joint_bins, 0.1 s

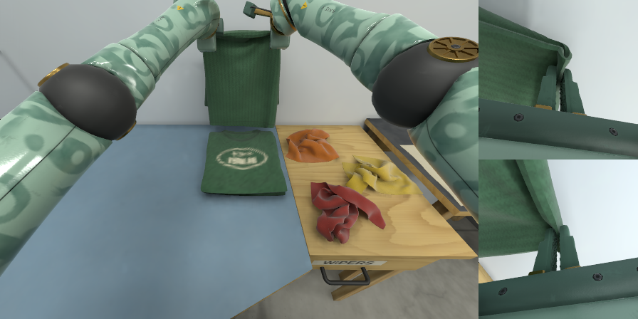R joints 118 0 -100 27 -131 46 -56, 853 -108 1209, 95 -1 -31, 31 1 95, 6. L joints 110 -6 -61 21 44 -52 -40, 853 88 1201, 95 1 -32, 32 -1 95, 7. Torso joints 254. Base. Head 0 43. Camera 185 0 1294, 73 0 -68, 0 -100 0

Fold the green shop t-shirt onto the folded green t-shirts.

128 129 127 130 127 128 129 13 127 129 128 132 128 126 130 10 128 128 128 128 128 128
